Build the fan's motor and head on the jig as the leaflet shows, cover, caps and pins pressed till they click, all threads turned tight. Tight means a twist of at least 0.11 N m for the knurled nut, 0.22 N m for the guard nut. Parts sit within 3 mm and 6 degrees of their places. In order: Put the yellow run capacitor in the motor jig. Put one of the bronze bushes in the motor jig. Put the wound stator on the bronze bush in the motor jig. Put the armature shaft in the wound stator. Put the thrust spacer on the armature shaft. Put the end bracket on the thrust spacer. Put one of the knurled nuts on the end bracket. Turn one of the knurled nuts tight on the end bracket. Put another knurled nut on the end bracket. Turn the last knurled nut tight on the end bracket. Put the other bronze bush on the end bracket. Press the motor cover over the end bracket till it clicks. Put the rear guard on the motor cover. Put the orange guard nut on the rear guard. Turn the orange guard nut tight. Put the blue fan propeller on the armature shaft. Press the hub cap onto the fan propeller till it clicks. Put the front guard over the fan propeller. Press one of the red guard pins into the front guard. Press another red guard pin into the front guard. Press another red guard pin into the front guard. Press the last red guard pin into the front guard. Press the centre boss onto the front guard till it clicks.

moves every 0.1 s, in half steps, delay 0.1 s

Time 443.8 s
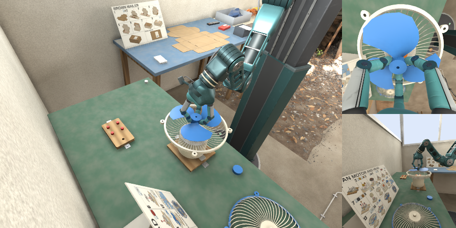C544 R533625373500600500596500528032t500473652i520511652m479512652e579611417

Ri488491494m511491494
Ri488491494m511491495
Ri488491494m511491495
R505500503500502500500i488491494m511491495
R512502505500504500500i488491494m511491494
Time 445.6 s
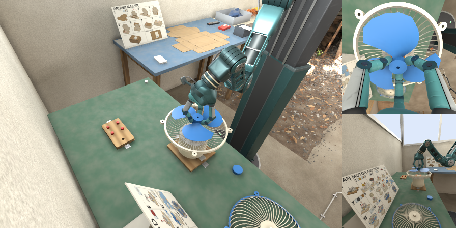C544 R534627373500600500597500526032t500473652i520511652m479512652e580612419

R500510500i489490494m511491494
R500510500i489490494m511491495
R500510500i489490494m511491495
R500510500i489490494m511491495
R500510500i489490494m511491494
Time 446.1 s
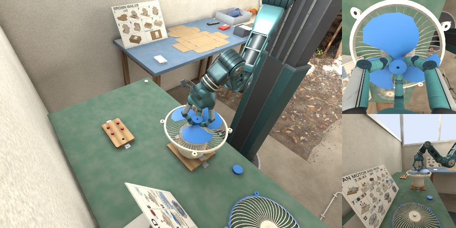C544 R534629373500600500597500526032t500473652i520511652m479512652e581613420

R500510500i489490494m511490494
Ri489490494m511490494
R500502500i489490494m511491495
R500500500i489490494m511491495
Ri489490494m511490495
Ri489490494m511490494
R500506500i489490494m511490494
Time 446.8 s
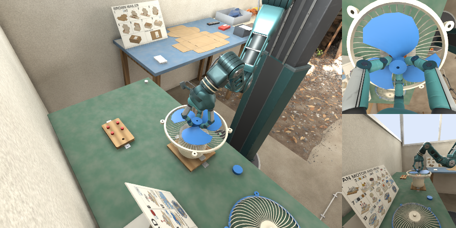C544 R534631373500600500597500526032t500473652i520511652m479512652e582614420

R500520500i489490494m511490494
R500530500i489490494m511490494
R501532502i489490494m511490494
R501522502i489490494m511490494
R500510500i489490494m511490494
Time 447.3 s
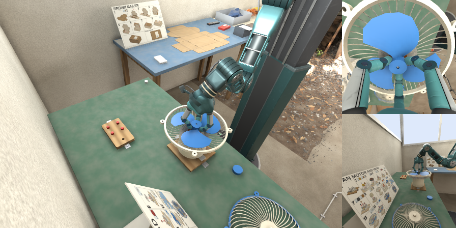C544 R534637373500600500597499526032t500473652i520511652m480512652e584615423

R500502500i489490494m511490495
Ri489490494m511490495
Ri489490494m511490494
Rt500506498i494495497m505495497
Rt500499500i499500500m500500499
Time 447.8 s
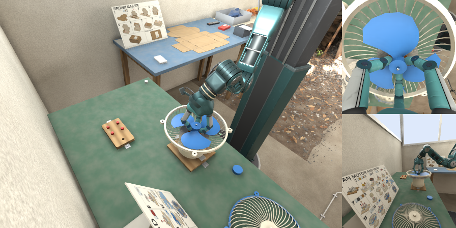C544 R534637373500600500597500526032t500473652i520511652m479512652e584615423

Ri501500500m499500500
Rt500499500i501501500m499501500
Rt500498500i502501500m498501500
Rt500497500i502501500m498501500
Rt500494500i507504500m494504500
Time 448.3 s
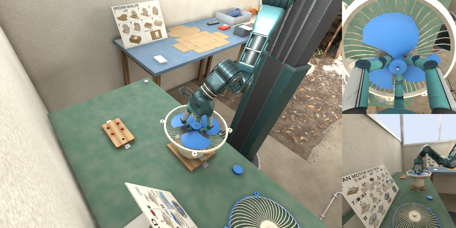C544 R535637373500600500597500526037t500470652i522513653m477513652e584615423

Rt500496500
Rt500499500
hold
R497486503500502500500
R495460509
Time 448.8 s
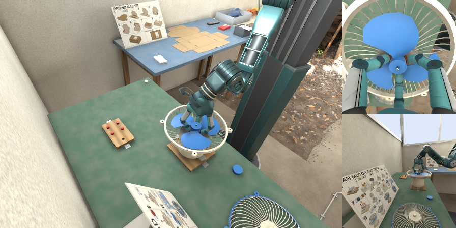C544 R534637374500600500597500526049t500467652i528516653m471516652e583615423

R483446532500506500500
R465454568500512500500
R451474601500518500500
R443490620500520500500
R439504624500520500500
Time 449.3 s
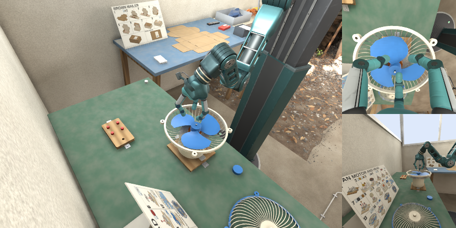C544 R527628389500600500599500516049t500467652i529516653m471517652e578615428

R439518621500522500500
R441530620503522500500
R442536618503520500500
R442540618501520502500
R442542618501520502500
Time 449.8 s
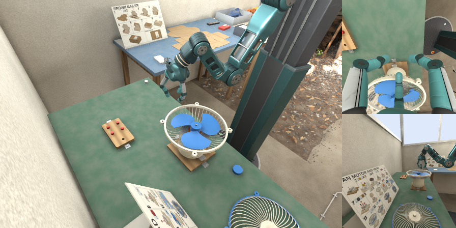C544 R511634420501600500600499498049t500467652i529516653m471517652e575617442

R444546617501520502500
R444548617501522502500
R444550614501520502500
R441550614501520502500
R443552613501520502500
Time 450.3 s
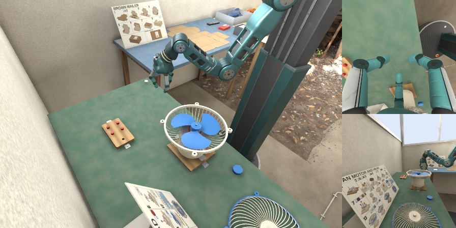C544 R496646451501600500598499479049t500467652i529517653m471517652e571617452

R443552613501520502500
R443552613501520502500
R441550614501520502500
R443550613501520502500
R443548613501520502500
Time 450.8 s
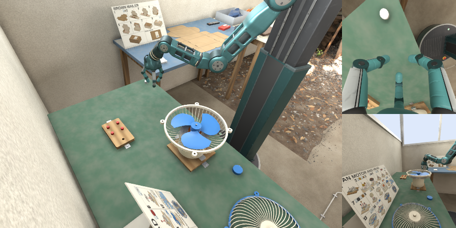C544 R481660480501600499592499462049t500467652i529517653m471517652e560610463

R450542599503518503500
R460530574503512503500
R476520543501508502500
R488506517
R497500503
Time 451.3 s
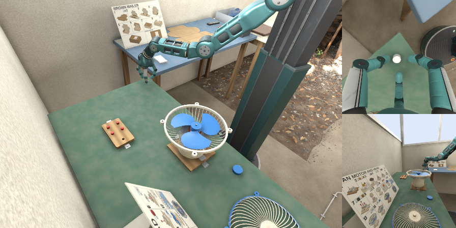C544 R472668500501600499587499451049t500467652i529517653m471517652e549600471

hold
hold
hold
R496514498501500502500t500502500i497498500m502499500
R496526498t500504500i495497500m504498500
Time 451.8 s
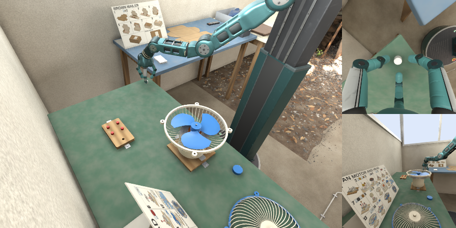C544 R471668500500600500587500451049t500467652i529516653m471517652e548600471

R496526498
R497516500t500504501i495497500m504498500
R499508498t500504501i495497500m504498500
R502504499t500504500i495497500m504498500
Rt500506500i495497500m504498500
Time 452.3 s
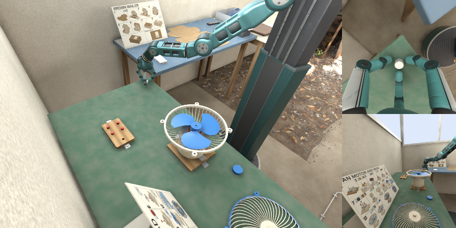C544 R471673499500600500587500451036t500473653i522512653m477513652e547598471

Rt500506500i495497500m504498500
Rt500505500i495497500m504498500
Rt500506500i495497500m504498500
Rt500506500i495497500m504497500
Rt500505500i495497500m504497500
